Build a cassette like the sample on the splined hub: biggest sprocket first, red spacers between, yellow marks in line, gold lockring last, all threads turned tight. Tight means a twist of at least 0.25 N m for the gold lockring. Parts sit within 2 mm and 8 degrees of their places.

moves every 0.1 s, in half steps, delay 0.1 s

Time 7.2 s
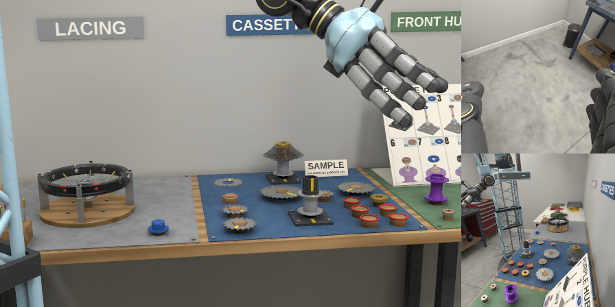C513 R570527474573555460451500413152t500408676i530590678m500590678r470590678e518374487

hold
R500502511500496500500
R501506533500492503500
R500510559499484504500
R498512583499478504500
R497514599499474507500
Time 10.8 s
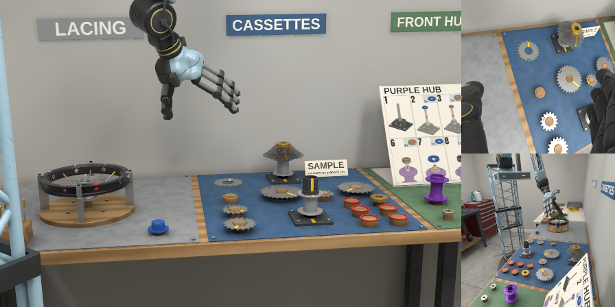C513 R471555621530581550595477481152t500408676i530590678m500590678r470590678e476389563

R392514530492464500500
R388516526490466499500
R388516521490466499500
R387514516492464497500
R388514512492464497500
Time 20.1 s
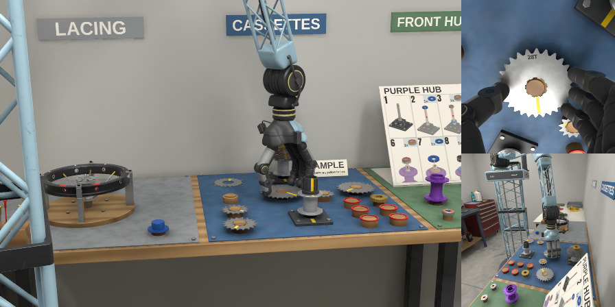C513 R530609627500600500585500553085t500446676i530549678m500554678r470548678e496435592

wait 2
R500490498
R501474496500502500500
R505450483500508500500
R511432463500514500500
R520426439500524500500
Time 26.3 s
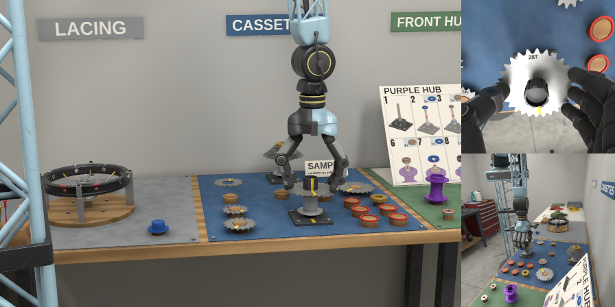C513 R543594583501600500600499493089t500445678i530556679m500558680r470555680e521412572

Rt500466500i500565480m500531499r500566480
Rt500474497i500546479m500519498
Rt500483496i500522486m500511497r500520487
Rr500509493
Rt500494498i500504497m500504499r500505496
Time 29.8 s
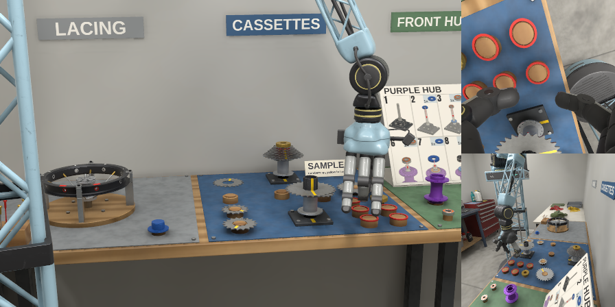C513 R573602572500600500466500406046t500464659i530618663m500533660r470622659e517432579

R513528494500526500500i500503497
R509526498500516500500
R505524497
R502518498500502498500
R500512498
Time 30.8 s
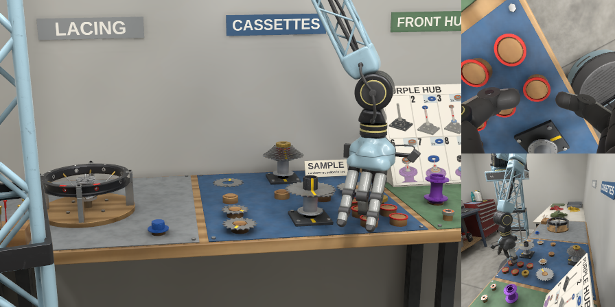C513 R575609571500600500453500412046t500464658i530619662m500533660r470622659e519439579

R498506500i500505496
R498512502i500504496
R498518502
R500518502
R500516500e497518504
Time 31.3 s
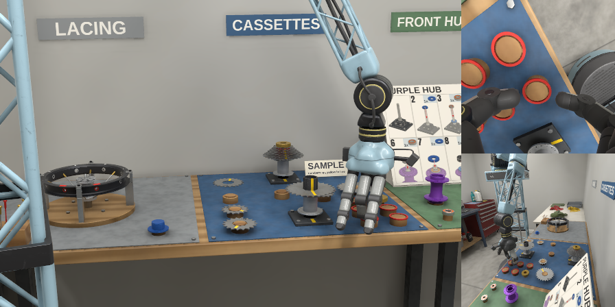C513 R575612571500600500453500412046t500464658i530624658m500533660r470622659e519441579

R500510500
hold
R500500500
hold
hold
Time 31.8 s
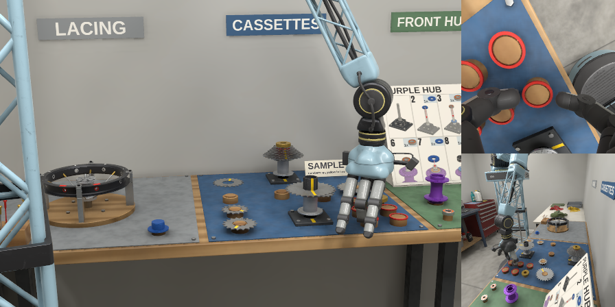C513 R575614571500600500453500412046t500464658i530624657m500533660r470622659e518444579

Rm500499500r500503497
Rt500504500m500495500
Rt500507500m500492500
Rt500510500m500490500r500503497
Rt500506500m500495500
Rt500499500m500499500
Rt500501498i500498502m500496498r500502498
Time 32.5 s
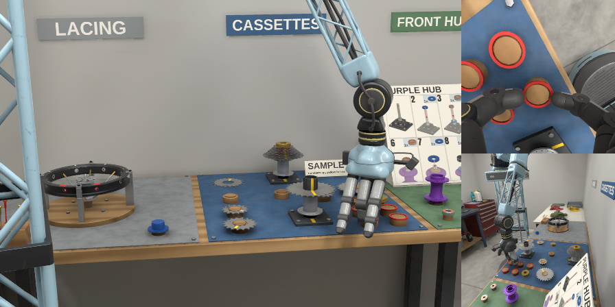C513 R575613571500600500453500412034t500469659i530624657m500527660r470621660e518444579

Rt500502498i500494505m500494498r500499501
Rt500503498i500493506r500498502
Rt500504498i500492506m500494498r500497502
Ri500492506m500493498r500496503
Rt500505498i500492506m500492497r500496503
Rt500506498i500492505r500492505
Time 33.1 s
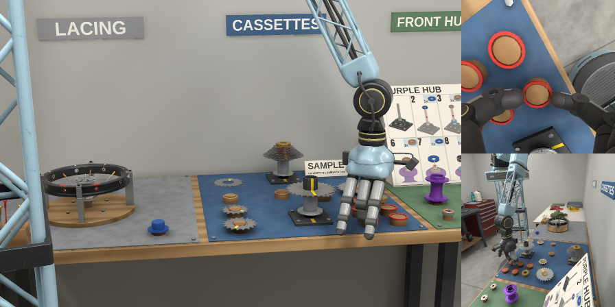C513 R575614571500600500453500412034t500469658i530614665m500526660r470616664e518444579

Ri500492505m500491497r500492505
R500490500t500507497i500492505m500490496r500492505
R498476500i500492505r500492505
R493458503i500492505r500492505
R482444507i500493503r500492504
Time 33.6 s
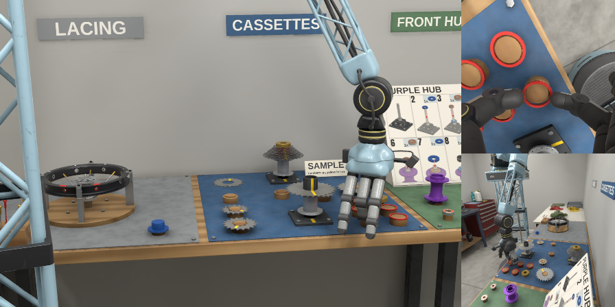C513 R574610571500600500453500412033t500469658i530602673m500526660r470605671e518439580

R459436515
R435436522i500497501r500496502
R423438528i500498501r500496502e442432528
R421442528
R421450528
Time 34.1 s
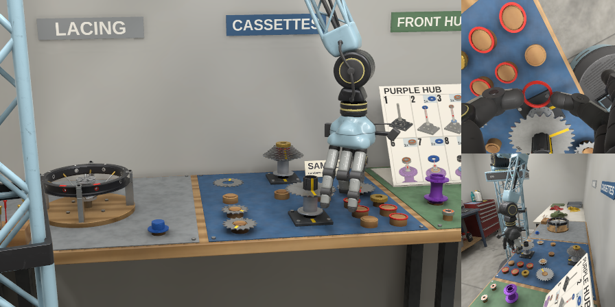C513 R563596576501600501453501412033t500469658i530596676m500526660r470598675e510424583

R424462526
R432478524
R446494518
R465508512
R483514505500500502500
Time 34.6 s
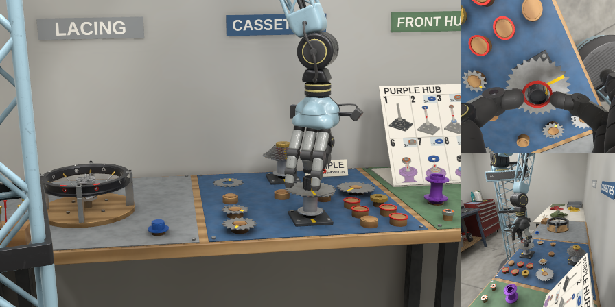C513 R543588583501600500453501412033t500469658i530595676m500526660r470595676e498413587

R494510501
hold
hold
R500500500
hold
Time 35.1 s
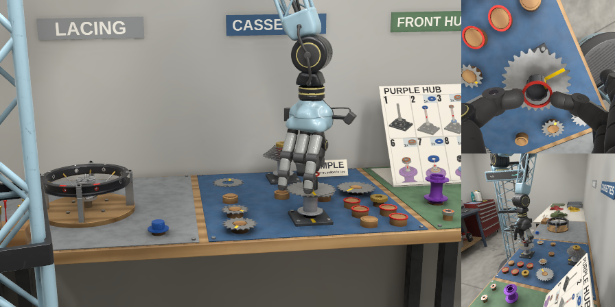C513 R542590583500600500453500412033t500469658i530595676m500526660r470595676e498414588

R500504500
R500506502
R500508502
R500508500
R498506498
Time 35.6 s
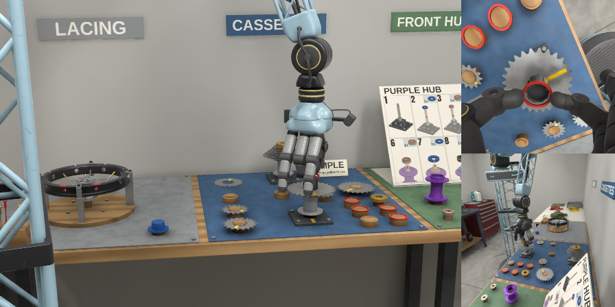C513 R542591583500600500453500412033t500469658i530595676m500526660r470595676e498415588

R498504498
R500502500
R502502502
hold
hold
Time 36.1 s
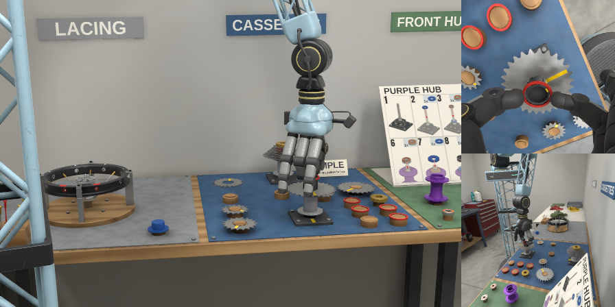C513 R542592583500600500453500412033t500469658i530595676m500527660r470595676e498416588

hold
R498508500e497510504
R498516500
R498520500
R500520500
R500520500
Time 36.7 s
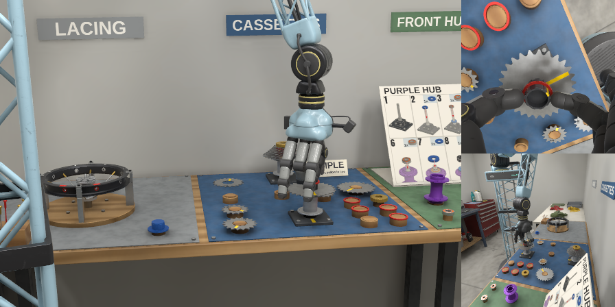C513 R542595583500600500453500412033t500469658i530595676m500526660r470595676e499419588

R498518500
R498512500
R498508500
hold
hold
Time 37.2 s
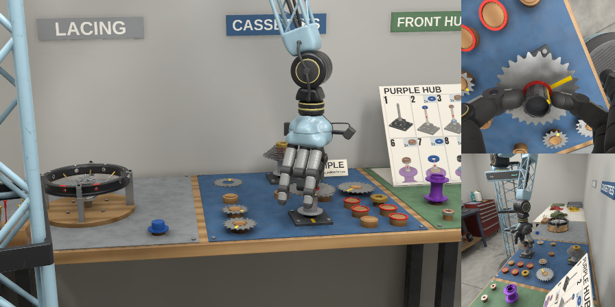C513 R542598583500600500453500412034t500469658i530595676m500526660r470595676e500422588

R500500500t500505498m500492497
Rt500502499m500497499
Rt500499500m500501500
R500498500
R500488500t500498500
R502474500m500502500
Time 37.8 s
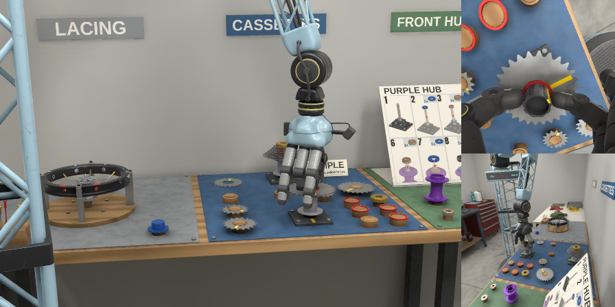C513 R542598584500600500453500412035t500469658i530595676m500527660r470595676e500421588

R505450505t500496500i500513493m500505500r500513493
R512436514t500493502i500517491m500508502r500517491
R533438543500502500500t500491508i500517490m500511508r500517490e450476517
R551456565500504500500t500489512i500516489m500510511r500515489
R564482581498504500500t500488515i500514490m500512515r500511491
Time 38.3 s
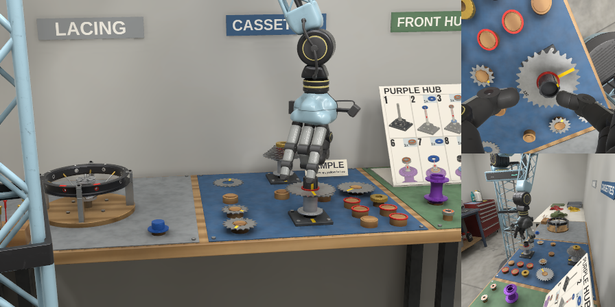C513 R548584591500600501452500412056t500459665i530614666m500539667r470614666e492414590

R567504586498504500500t500488511m500510510r500510492
R568520584500504500500t500489507i500506495m500511507
R566526584502504500500r500504497
R564538581502504498500m500504501e515592505
R563550579502504498500
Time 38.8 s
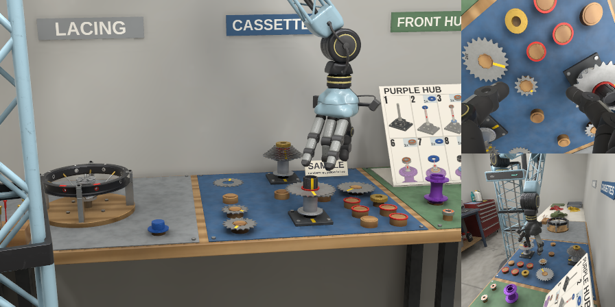C513 R565589613499600499449499414085t500444677i530624657m500553678r470625657e491434594

R557556574502504498500t500501499
R556552570t500501499
R548548558504502499500
R538542546504502499500
R525532529
